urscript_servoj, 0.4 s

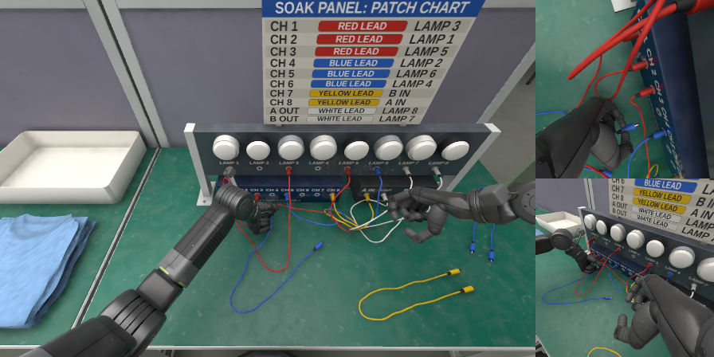R joints 61 89 -76 120 105 -38 12, 351 -278 1028, -20 46 -86, 95 31 -6, 12, tips 17 28 107, 17 67 108, 6 43 74, -10 40 66, -22 39 60. L joints 27 6 -36 80 28 -72 142, 517 -25 847, 39 -81 -44, 0 -48 88, 0, tips 18 -36 106, 19 -56 108, 7 -45 63, -10 -43 56, -22 -42 51. Torso joints 392. Base. Head 0 47. Camera 70 -3 1484, 68 0 -73, 0 -100 0
servoj([1.0669, 1.5542, -1.3286, 2.1022, 1.8371, -0.6676, 0.2109]) # right
rq_move(222) # right
set_thumb([0.017, 0.028, 0.107]) # right
set_index([0.017, 0.067, 0.108]) # right
set_middle([0.006, 0.043, 0.074]) # right
set_ring([-0.010, 0.040, 0.066]) # right
set_little([-0.022, 0.039, 0.060]) # right
servoj([0.4759, 0.1003, -0.6242, 1.4035, 0.4807, -1.2564, 2.4718]) # left
rq_move(255) # left
set_thumb([0.018, -0.036, 0.106]) # left
set_index([0.019, -0.056, 0.108]) # left
set_middle([0.007, -0.045, 0.063]) # left
set_ring([-0.010, -0.043, 0.056]) # left
set_little([-0.022, -0.042, 0.051]) # left
set_torso([0.392])
set_base([0.000, 0.000, 0.0000])
set_head([0.0007, 0.8207])

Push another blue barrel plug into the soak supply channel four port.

set_middle([0.006, 0.044, 0.074]) # right
set_little([-0.021, 0.039, 0.059]) # right
servoj([0.4894, 0.0810, -0.6174, 1.3317, 0.4725, -1.2051, 2.4583]) # left
set_thumb([0.020, -0.052, 0.097]) # left
set_index([0.022, -0.040, 0.098]) # left
set_middle([0.007, -0.045, 0.062]) # left
set_ring([-0.010, -0.044, 0.055]) # left
set_base([0.000, 0.000, 0.0001])
